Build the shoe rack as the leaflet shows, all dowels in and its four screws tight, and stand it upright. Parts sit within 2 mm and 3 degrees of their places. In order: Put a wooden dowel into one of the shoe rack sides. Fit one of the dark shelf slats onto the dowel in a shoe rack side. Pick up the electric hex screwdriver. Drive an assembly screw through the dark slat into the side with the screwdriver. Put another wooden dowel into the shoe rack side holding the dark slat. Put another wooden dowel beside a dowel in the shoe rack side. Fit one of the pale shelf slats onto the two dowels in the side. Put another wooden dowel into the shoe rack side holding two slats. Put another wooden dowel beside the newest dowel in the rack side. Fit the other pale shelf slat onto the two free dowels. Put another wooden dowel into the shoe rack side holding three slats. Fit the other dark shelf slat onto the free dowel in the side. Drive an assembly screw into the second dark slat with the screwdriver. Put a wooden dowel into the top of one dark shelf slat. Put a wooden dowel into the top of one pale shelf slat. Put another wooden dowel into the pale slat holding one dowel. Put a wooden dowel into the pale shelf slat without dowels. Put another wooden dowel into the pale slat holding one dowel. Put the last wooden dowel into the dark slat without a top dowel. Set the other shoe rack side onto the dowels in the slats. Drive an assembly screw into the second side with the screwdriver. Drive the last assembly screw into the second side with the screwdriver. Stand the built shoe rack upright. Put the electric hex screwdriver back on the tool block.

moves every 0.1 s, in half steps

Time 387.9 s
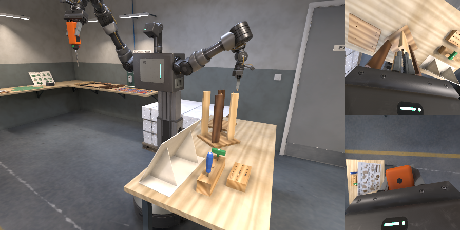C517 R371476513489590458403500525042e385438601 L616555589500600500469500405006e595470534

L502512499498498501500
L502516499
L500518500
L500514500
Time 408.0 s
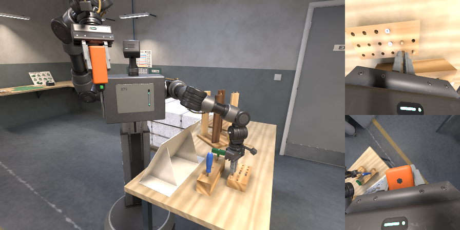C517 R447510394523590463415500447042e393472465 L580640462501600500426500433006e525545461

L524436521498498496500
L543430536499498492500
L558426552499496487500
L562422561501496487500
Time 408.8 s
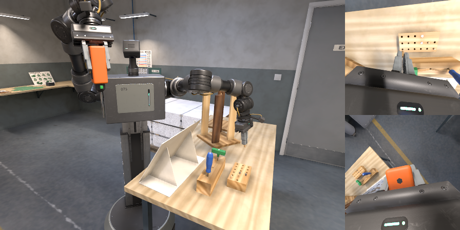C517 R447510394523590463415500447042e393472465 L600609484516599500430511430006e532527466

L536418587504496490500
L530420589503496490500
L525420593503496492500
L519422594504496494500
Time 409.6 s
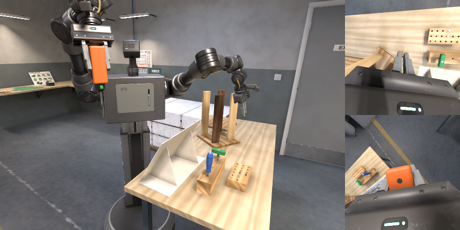C517 R447510394523590463415500447042e393472465 L607578522526596506435522427006e541506478

L491434605504496498500
L486436607504496498500e519442551
L481442607504496500500e516444554
L477444607
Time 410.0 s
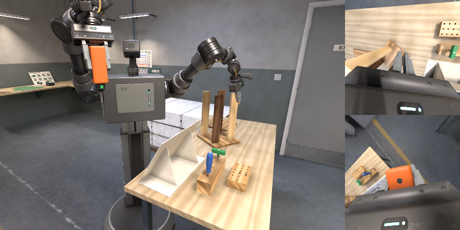C517 R447510394523590463415500447042e393472465 L604566543526596508437524426006e546494488

L469448610505498502500
L466450611503498503500
L463454610503498503500
L459458610502498506500
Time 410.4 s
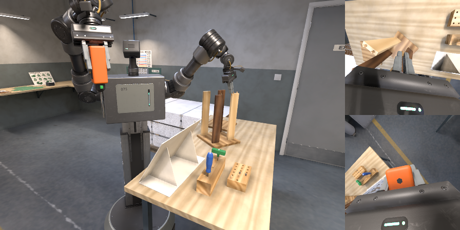C517 R447510394523590463415500447042e393472465 L598557562525596510437524426006e549484501

L452462610502500506500
L448468610501500508500
L443474610499500509500
L440478607498502512500
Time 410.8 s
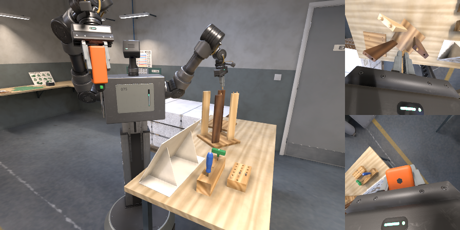C517 R447510394523590463415500447042e393472465 L586550586520598510436520426006e552476517

L435486605497504514500
L431494602497506514500
L432506588494508518500
L440514570492510518500
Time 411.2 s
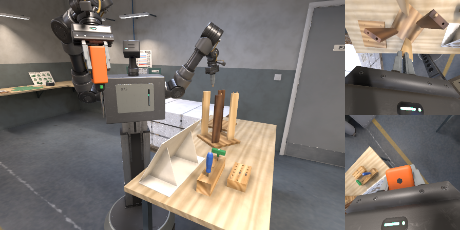C517 R447510394523590463415500447042e393472465 L573550605510599505431510428006e555471535

L460520545492510518500
L478522520493508514500
L493520503496506510500
L498514496498504505500
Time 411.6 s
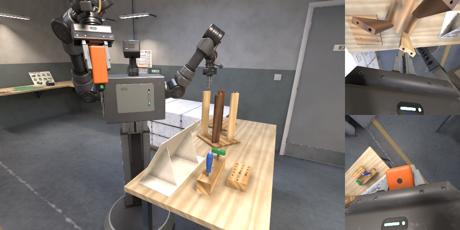C517 R447510394523590463415500447042e393472465 L569553609502600501427502432006e558472544

hold
L500502500498502501500
hold
hold
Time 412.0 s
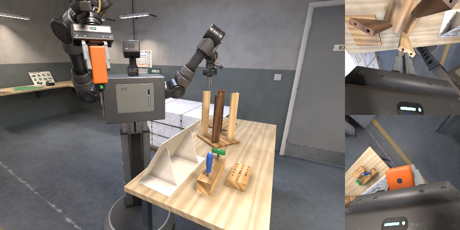C517 R447510394523590463415500447042e393472465 L569554608500600500426500433006e559472545

hold
L500506500
L500512500
L498514501500498500500
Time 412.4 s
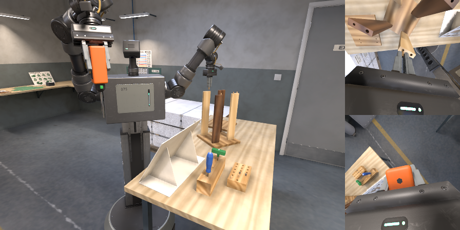C517 R447510394523590463415500447042e393472465 L569556608500600500426500433006e560473545

L498514501
L498516501
L501516502
L501514502
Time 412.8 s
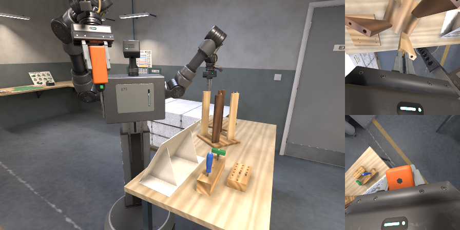C517 R447510394523590463415500447042e393472465 L569559609500600500427500432006e562474545

L500510500
L500508500
hold
hold
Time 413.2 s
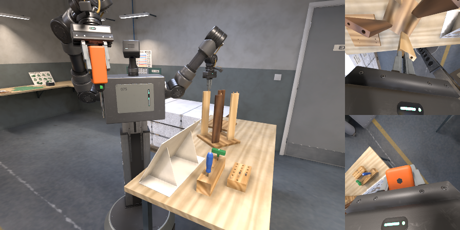C517 R447510394523590463415500447042e393472465 L569560608500600500426500432006e562474545

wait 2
L499510503
L501514502
L501510502
L501504502501500502510
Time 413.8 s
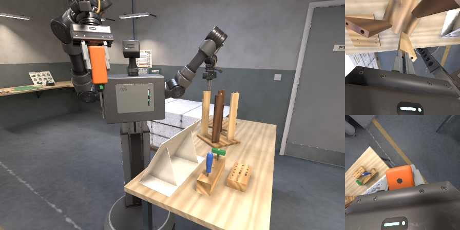C517 R447510394523590463415500447042e393472465 L569561608500600500426500432006e563475545

L501500502500500500509
hold
hold
L498496501
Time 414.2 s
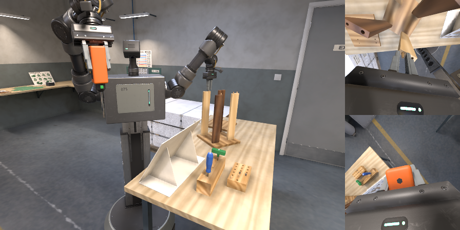C517 R447510394523590463415500447042e393472465 L569561608500600500426500432015e563475545

L498490501
L501486502
L501486502
L500488500
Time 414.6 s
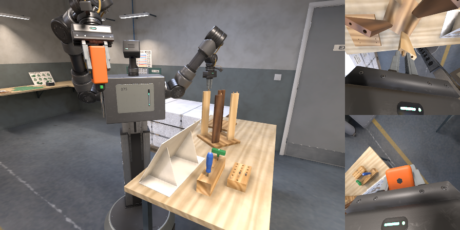C517 R447510394523590463415500447042e393472465 L569559609500600500426500432015e562474545

L498488501
L498488501
hold
L500496500
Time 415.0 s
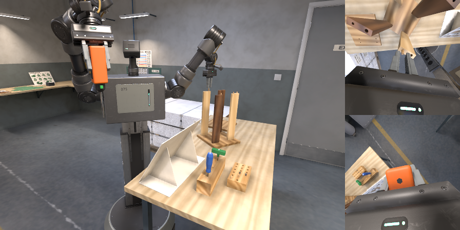C517 R447510394523590463415500447042e393472465 L569556608500600500426500432015e560473545

hold
L501500502500500500485
hold
hold
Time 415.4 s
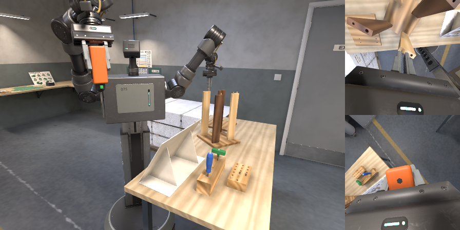C517 R447510394523590463415500447042e393472465 L569556609500600500426500432001e560473545

hold
hold
hold
L500506500
L500514500
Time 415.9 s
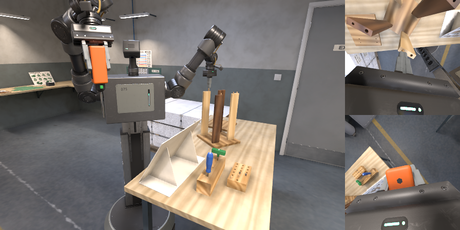C517 R447510394523590463415500447042e393472465 L569557608500600500426500432000e561473545

L500522500
L501528502
L500536500
L500542500
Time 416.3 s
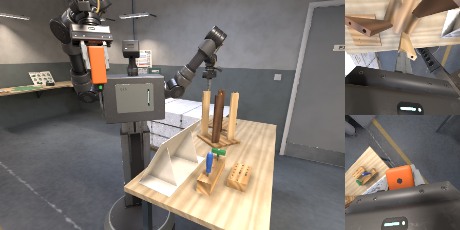C517 R446510394523590463415500447042e393472465 L569559609501600501426501432000e562474545

L502540499
L502536499
hold
hold
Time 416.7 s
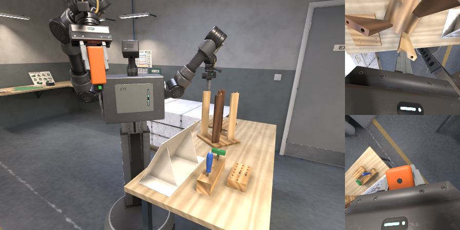C517 R446510394523590463415500447042e393472465 L568560609502600501426502432000e563475545

hold
hold
hold
hold
L506522500
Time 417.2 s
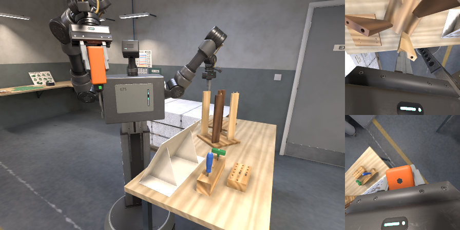C517 R446510394523590463415500447042e393472465 L568561609502600501426502432000e563475545

L504512500
L505490502
L506468498499500503521
L504452472
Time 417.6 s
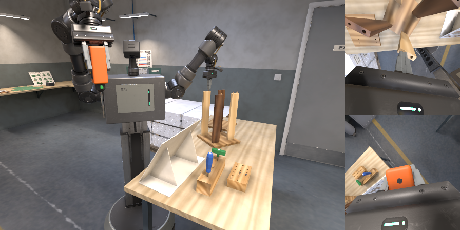C517 R448510395523590463415500447042e393472465 L569558608500600500426500432000e561474545

L499452440500498500500
L501464407e461490415
L506482389e461500399
L512500383
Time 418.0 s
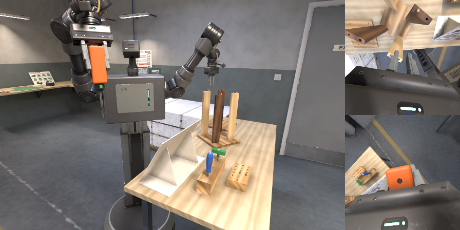C517 R447509394523590463415500447042e393472465 L569551595500600500427500432021e554472529

L516512381500502500500
L517520383500504500500
L517528383502504499500
L518536385502506499500
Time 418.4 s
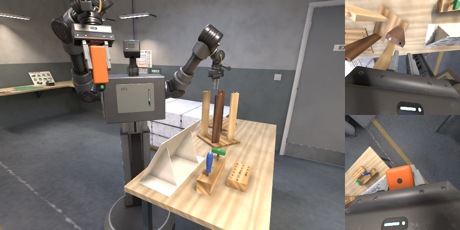C517 R447509394523590463415500447042e393472465 L573555569500600502426501433021e547478508

L518544387502506499500
L520552390502508499500e461538427
L521558394502508499500e455532437
L521560398501510497500
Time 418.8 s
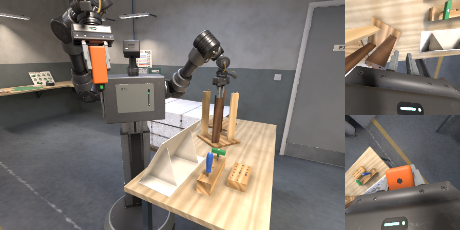C517 R447510394523590463415500447042e393472465 L577565547500600504423503437021e540487492

L519562399499510498500e468540448
L519566399499512498500e468536455
L520570401502512499500e475544454
L521572403502512499500e481552454
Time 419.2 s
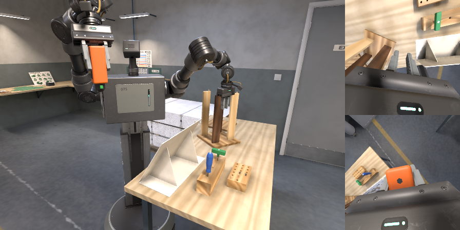C517 R447510394523590463415500447042e393472465 L580576529501600505419504442021e534496481

L519574404499514498500e483542464
L517576404497514499500e485540469
L515578405497514499500e488552466
L516578407497514499500e492562464
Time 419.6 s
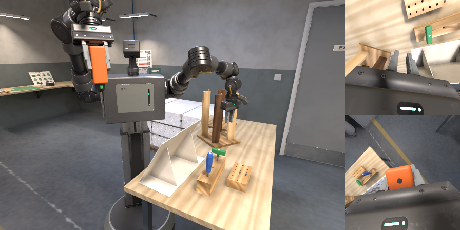C517 R447510394523590463415500447042e393472465 L583591510501600506414504449021e531506474

L515580405497516499500e492566464
L513582406497516499500e494564470
L511584407497516499500
L510582407496516500500
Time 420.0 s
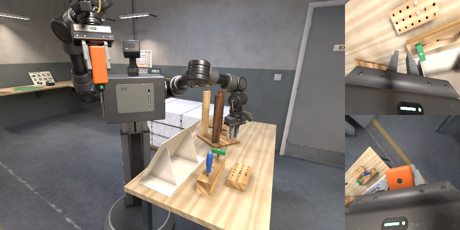C517 R447510394523590463415500447042e393472465 L585610490501600506409503460021e530519468

L508582408494516500500
L507582411494516500500
L507582411494516500500
L503572419494516500500
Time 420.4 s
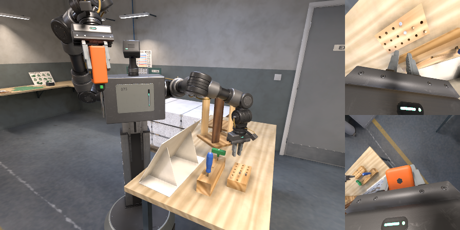C517 R447510394523590463415500447042e393472465 L586624474500600504405502468021e530532464

L502562430494514500500
L501548445494510500500
L503534460495508498500
L502522473
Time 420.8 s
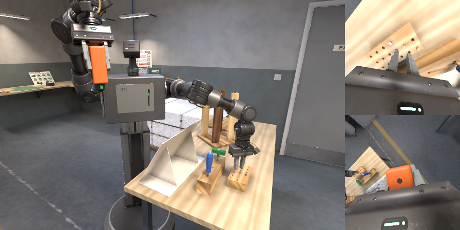C517 R447510394523590463415500447042e393472465 L586636461500600501403500476021e532540463

L499512483497504499500
hold
L501502497
hold
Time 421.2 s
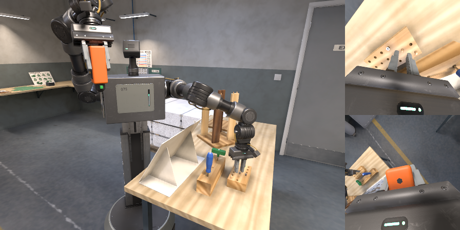C517 R447510394523590463415500447042e393472465 L586639458500600500402500479021e532541463

hold
L501498502
L501502502
L500508500498500501500
L500516500
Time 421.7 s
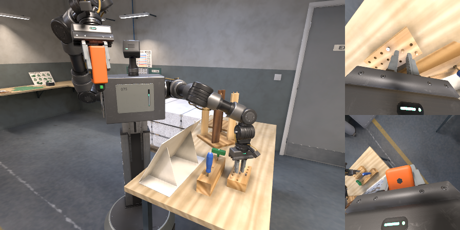C517 R447510394523590463415500447042e393472465 L586639458500600500402500479021e532541463

L502518499
L502518499
L500516500
L498514501
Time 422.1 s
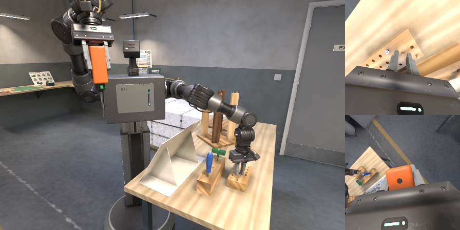C517 R447510394523590463415500447042e393472465 L587643458500600499402500479021e533544463

L498512501
L500508500
hold
hold
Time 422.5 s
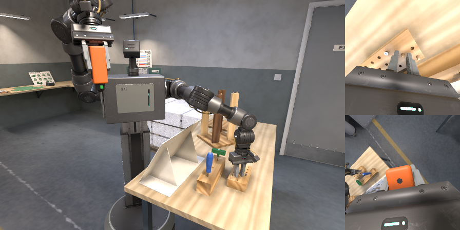C517 R447510394523590463415500447042e393472465 L587645458500600500402500479021e533545463

L499500503500498500479
hold
L498500501500500500500
L500498500
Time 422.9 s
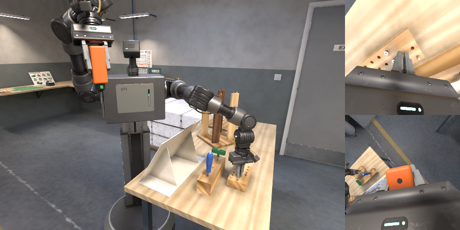C517 R447510394523590463415500447042e393472465 L586645458500600500402500478006e533546463

hold
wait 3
L500492500
L500480500
L500462504
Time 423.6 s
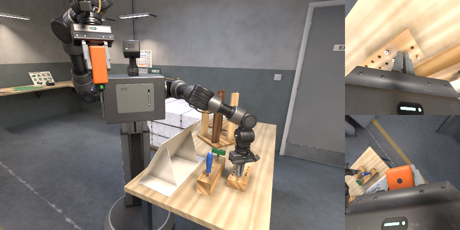C517 R447510394523590463415500447042e393472465 L586643458500600500402500478006e533544463

L501448513
L501442539498500501500
L500442563
L503438585496502502500
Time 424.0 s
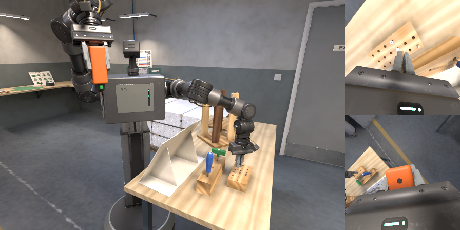C517 R447510394523590463415500447042e393472465 L587633464500600498402500478006e532537464

L502434594e515440515
L501430597496502502500e526422526
L499426598
L498424600499500503500
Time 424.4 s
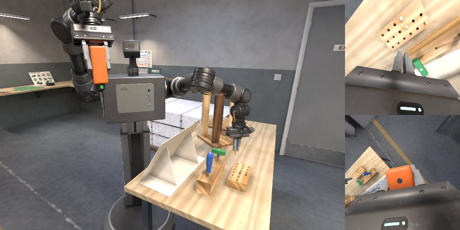C517 R447510394523590463415500447042e393472465 L587619483500600495402499480006e535524468

L497422598499500503500e528432536
L497420594499502503500e529410551
L497420594499502503500e525406557
L495418593e522416558
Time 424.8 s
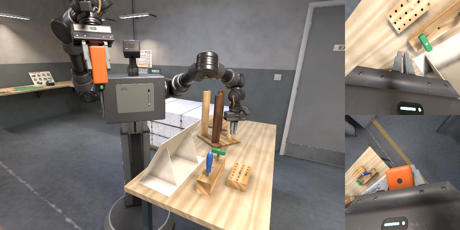C517 R447510394523590463415500447042e393472465 L587603502499600494402497481006e541507477

L494418596498500501500
L492416592
L492416592499500503500
L490416593
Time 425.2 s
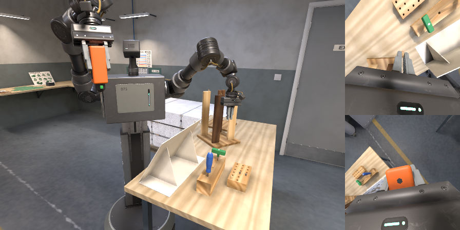C517 R447510394523590463415500447042e393472465 L585587520498600492402497481006e543493488

L491416594
L489418595500500500500
L487418596
L486418597501500502500e488440572
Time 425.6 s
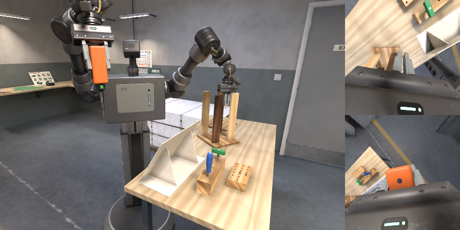C517 R447510394523590463415500447042e393472465 L583570538498600491402497481006e542480501

L485420595e492454564
L483422600e495462562
L479426602
L478432604
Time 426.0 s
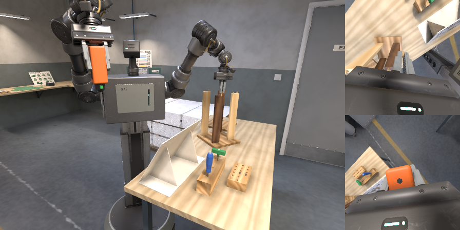C517 R447510394523590463415500447042e393472465 L580555557498600491402496481006e541471514

L475438608
L468450612504498500500
L465462616506498500500
L460482618508498499500
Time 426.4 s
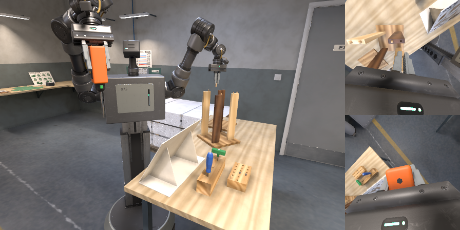C517 R447510394523590463415500447042e393472465 L574545578498600492402497480006e540466527

L458504613508498499500
L457524600508498499500
L461538585508498499500
L469540562508500499500
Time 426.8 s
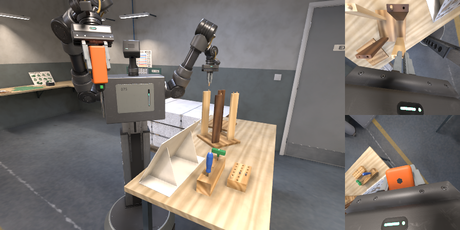C517 R447510394523590463415500447042e393472465 L567547596500600496402499479006e547467536

L476536547
L484526528504500500500
L489518520504498500500
hold
